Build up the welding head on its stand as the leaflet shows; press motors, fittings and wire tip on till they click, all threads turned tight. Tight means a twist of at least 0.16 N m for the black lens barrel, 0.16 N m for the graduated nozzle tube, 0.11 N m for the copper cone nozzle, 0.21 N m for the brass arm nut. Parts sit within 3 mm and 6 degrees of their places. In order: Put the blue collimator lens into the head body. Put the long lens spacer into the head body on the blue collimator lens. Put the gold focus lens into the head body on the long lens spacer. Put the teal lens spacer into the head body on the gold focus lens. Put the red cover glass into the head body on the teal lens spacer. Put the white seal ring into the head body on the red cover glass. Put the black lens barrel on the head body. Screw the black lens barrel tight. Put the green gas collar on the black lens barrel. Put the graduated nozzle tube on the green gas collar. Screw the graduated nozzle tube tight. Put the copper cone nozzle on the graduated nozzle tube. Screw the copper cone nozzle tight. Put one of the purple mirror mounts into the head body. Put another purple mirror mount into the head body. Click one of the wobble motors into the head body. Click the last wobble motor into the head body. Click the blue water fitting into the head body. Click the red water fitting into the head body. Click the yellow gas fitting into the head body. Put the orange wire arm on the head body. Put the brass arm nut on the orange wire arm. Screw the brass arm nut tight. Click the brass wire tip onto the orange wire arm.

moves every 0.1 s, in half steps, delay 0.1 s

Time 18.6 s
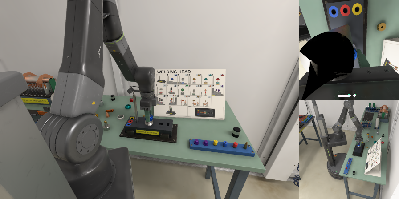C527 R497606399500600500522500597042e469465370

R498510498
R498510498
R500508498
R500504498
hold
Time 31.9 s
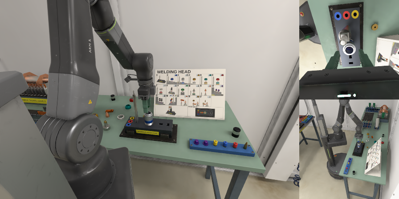C527 R495589399500600500522500598053e462457354

R427466514500504500500
R410488519
R399504523500502500500
R396514530
R397520536500502502500
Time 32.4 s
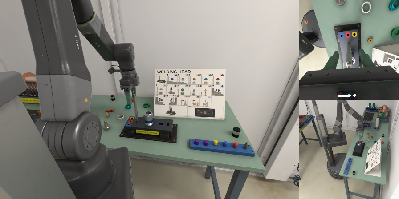C527 R474582404501600500524499597058e452454347

R402528543
R405534547
R405534547
R405534547500498502500
R405534549
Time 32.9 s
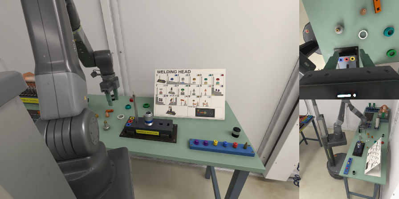C527 R448589417501600500525500597058e442458359

R407536548500498502500
R407540546
R409542544500498502500
R413546543
R418552540
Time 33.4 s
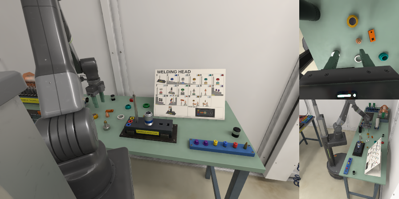C527 R422599430500600500523500597058e427467374

R433554533500498500500
R452550524
R476538511
R493526503502500502500
R500512500
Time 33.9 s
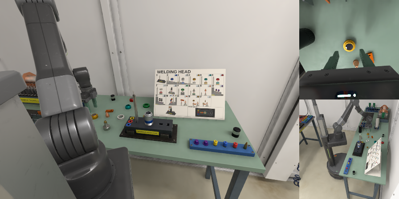C527 R406613438501600499522501598058e416479385

hold
hold
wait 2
R502498500
R504498499
hold
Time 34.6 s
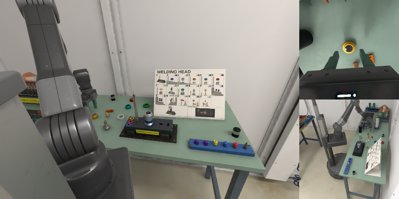C527 R406614439500600500522500597058e415480385

hold
hold
R500516498
R498532498
R500544498
R500546498
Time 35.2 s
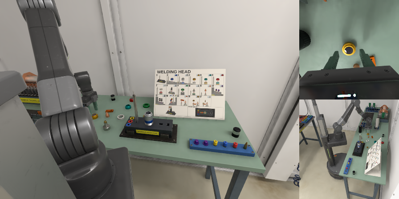C527 R406619439500600500522500598058e414482387

R502536498
R500522500
R502510500
hold
R502498498
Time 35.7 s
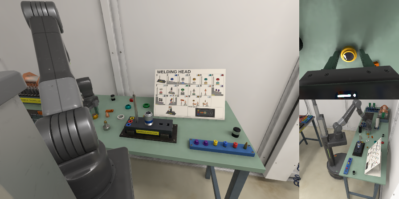C527 R406626439500600500522500597058e412488392

R502498498500500500477
hold
hold
hold
hold
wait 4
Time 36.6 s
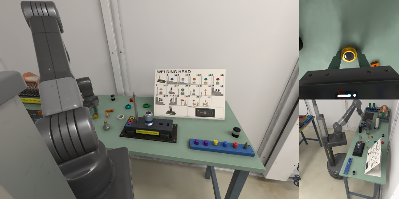C527 R406626439500600500522500597042e412488392

R500498498500500500492
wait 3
R502484500
R506466499
R528450495500498502500
R553440490500496500500
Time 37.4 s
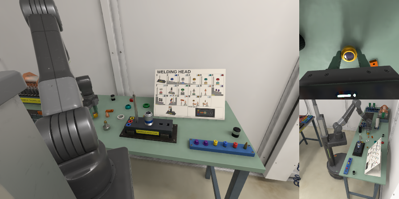C527 R406623439500600500522500598042e413485390

R575436488500496500500
R587440485500496500500
R591446485500496500500
R591450485500496498500
R593450484500496498500
